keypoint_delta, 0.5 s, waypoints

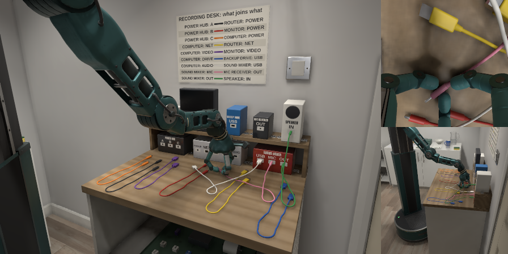R 113 429 897, 0 100 0, -70 0 -71, 20, tips 0 -19 137, 16 9 136, -16 9 136. Base. Camera 430, -1 26 97, 100 2 0

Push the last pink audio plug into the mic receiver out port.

R500501500490500490510500510t500508500i493497500m506497500 B500500500
